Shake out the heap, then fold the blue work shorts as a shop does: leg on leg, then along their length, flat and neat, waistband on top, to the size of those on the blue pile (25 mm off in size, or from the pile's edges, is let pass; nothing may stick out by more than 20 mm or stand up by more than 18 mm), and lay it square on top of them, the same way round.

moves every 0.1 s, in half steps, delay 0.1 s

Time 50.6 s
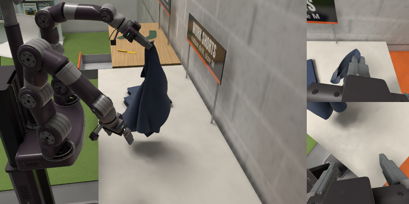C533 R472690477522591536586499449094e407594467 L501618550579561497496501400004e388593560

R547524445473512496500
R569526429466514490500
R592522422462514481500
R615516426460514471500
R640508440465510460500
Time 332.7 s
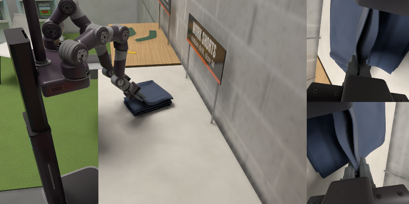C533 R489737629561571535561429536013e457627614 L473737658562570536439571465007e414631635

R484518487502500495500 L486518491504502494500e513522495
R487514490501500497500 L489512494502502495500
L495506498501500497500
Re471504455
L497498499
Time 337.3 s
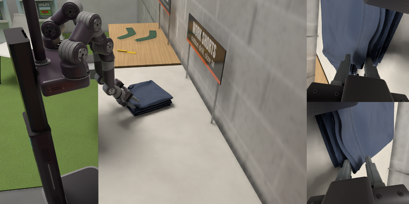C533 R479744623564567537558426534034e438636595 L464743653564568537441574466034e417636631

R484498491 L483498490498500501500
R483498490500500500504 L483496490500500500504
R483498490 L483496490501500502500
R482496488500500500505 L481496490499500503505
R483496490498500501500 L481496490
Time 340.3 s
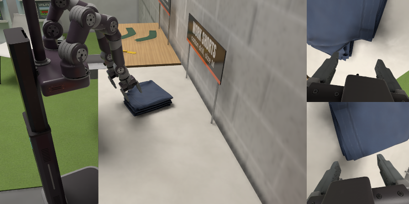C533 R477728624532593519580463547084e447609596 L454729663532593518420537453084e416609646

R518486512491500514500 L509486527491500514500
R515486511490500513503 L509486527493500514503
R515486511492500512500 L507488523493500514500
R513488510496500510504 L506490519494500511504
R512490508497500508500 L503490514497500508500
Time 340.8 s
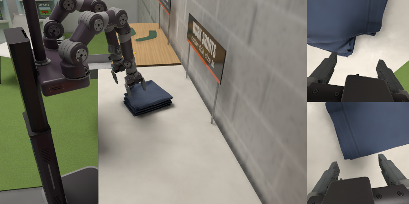C533 R482725627520597510584478549090e458602605 L457725670519598511416522451090e426603656

R509492505498500505500 L502492510498500505500
hold
hold
R498496501
hold
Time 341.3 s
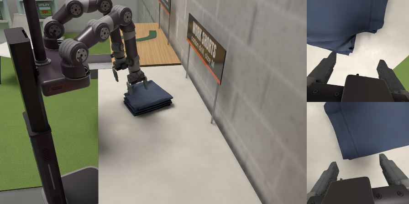C533 R483724628515598509585482550094e462601608 L458724673515599508415517451094e431600660

R499498498
hold
hold
hold
hold
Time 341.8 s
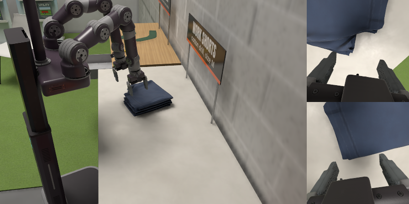C533 R483724629515598509585482550094e462601608 L458724673515599508415517451094e431600660

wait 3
Le495504498
Le493504499
L499498498e492504497
Le492504497
L497498499e495504498
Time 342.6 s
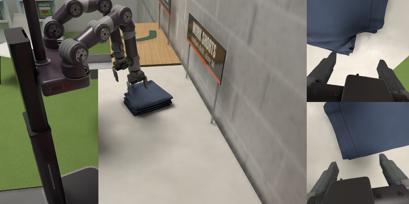C533 R483724628515598508585483550094e462601608 L458724673515599508415517451094e431600660

Le495504498
Le494504496
Le492504497
Le490506496
Le486506493
Le482508492
Le481508490
Le481510490
Le481510490
Le481510490
R504498500e499502498 L503498501e487508494
R510498504 L511498506499500503500
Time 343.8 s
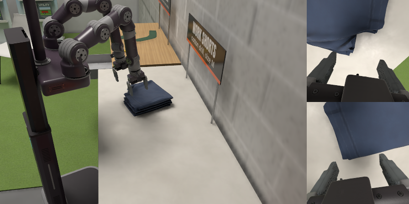C533 R483724629515598508585483550094e462600608 L458724673515598508415517451094e430601660

R517500506499500503500 L517498510
R523500510497500503500 L518502512498500505500
R528500515496502506500 L524500516498500505500
R528500517495500509500 L526500517499500507500
R532498520496500510500e507528484 L533498519499498507500e482528492
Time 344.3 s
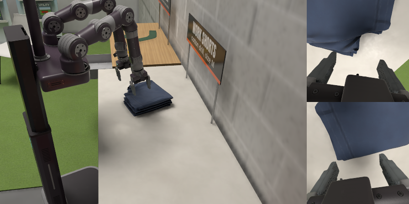C533 R488724631515599508585483549094e465601609 L462724676513599507414515451094e436600664

R535500523496500510500e507536480 L539498523498498512500e481536490
R535500523497498510500e504540483 L540498525498498516500e483542490
R539496521498498505500e506534487 L538494530503498518500e488540487
R539494523498500505500e510536492 L543494528504500516500e495546487
R535498518498500505500e510542494 L555496534503500518500e499562487
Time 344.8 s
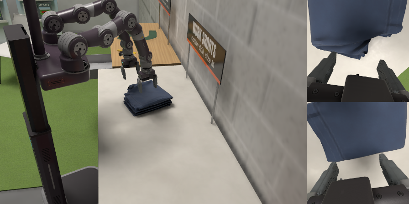C533 R498724637507600504586492550094e468608607 L470724680513599501414512450094e436603666

R535498518498500505500 L569496543502500521500e501576491
R535498516497502503500 L584496554501500523500e504592494
R533498517497500503500 L596498563500500526500e505606496
R528498515499500503500 L607498569498500527500e508620499
R520500511499500503500e508538499 L613498573499500529500e509632501
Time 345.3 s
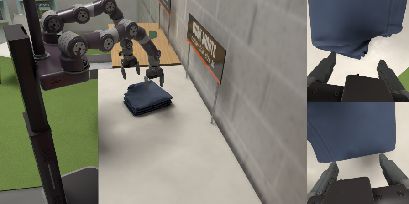C533 R507724642502600500587498550094e470619605 L469724680513599502414512450094e436603666

R514500509e507530501 L600494567501500530500e509628496
R510498504e504522500 L591492560503500529500e510622492
R504496500500500500500e504512500 L591490560e510622492
Re503506501 Le510624492
Le510624492
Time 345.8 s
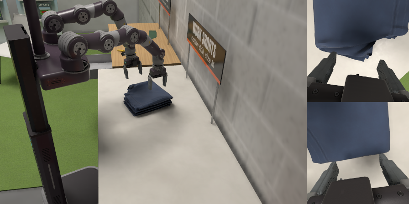C533 R511724644500600500587500550094e471625605 L473725682513599499414511450094e436606668

Le510624492
Le510624492
L497498499500500500500
hold
hold
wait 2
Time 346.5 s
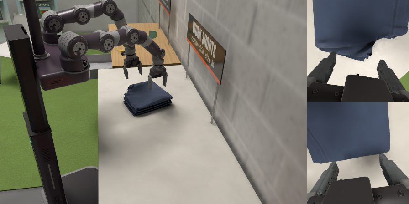C533 R511724644500600500587500550094e471626605 L473725682513599499414511450094e436606668

R496500491503500501500 L499498498
R493500483507502501500
R491500473510502504500
R492502469512502504500
R490504465515502505500
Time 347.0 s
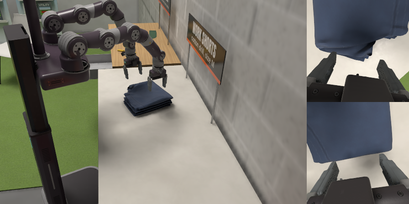C533 R510725641498600505587499549094e473621604 L473725682513599499414511450094e436606668

R490506463517504506500
R490504459517504506500
R488506455518504508500
R488504455520504507500
R488506453520504507500
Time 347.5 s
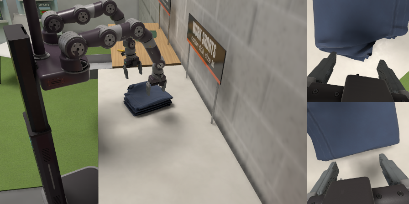C533 R508727631493598521589496546094e479614596 L473725682513599499414511450094e436606668

R488506453520504507500
R487506456520504507500
R487506458520504507500
R488504460519502505500
R491504461519502505500
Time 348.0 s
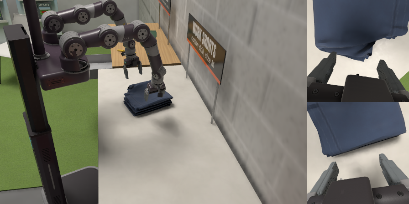C533 R506729619489592539591493541094e485613585 L473725682513599499414511450094e436606668

R490502463517502506500
R489504468515502505500
R491502473512502504500
R492502480510502503500
R494500485507502501500
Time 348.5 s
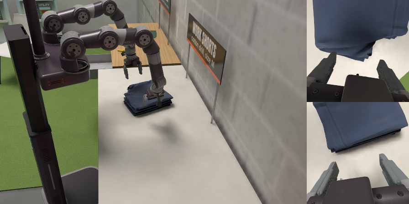C533 R504730611487585551592491538094e489615574 L473725682513599499414511450094e436606668

hold
R497498497
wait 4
R496498501
hold
hold
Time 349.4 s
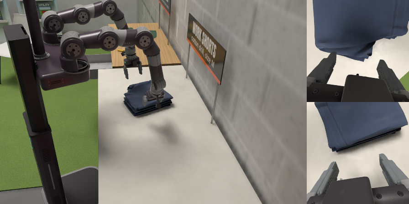C533 R504730610487584553592491537094e490616572 L473725682513599499414511450094e436606668

hold
L497498499499500498500
L500498496499498498500
L504496490499494496500
L511496485496490495500
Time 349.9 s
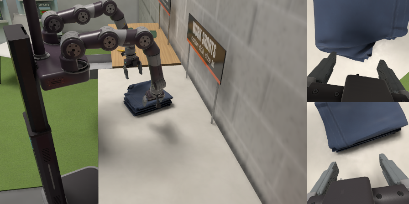C533 R504730610487584553592491538094e490616572 L474725681514599499415511449094e436606668

L516496481495484493500
L521494477494480491500
L524492473494476490500
L527490472493470488500
L526490472493466488500
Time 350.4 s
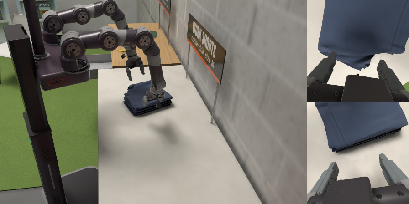C533 R504730610487584553592491538094e490616572 L479724676521598497426514434094e438605665

L524490473496464489500
L520492475496460491500
L514492477495456493500
L506494478496454495500
L497496477497454497500
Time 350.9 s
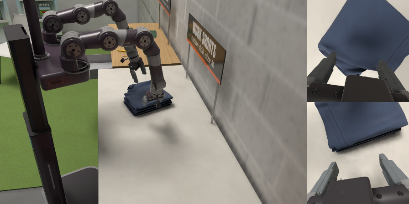C533 R504730610487584553592491538094e490616572 L485722669529596502456515411094e440604658

L487498477496452500500
L477500475495452504500
L469500471496452506500
L463502467495454509500
L457504463492456512500
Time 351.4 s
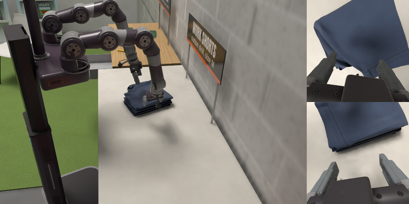C533 R504730610486584553592491538094e490616572 L482722663524597511498511401094e442602651

L454504460491458514500e498500475
R498498501500500500500 L455502458489462515500e494500474
L454504454487466516500e491504478
L459498452486468514500
L462498455489472511500
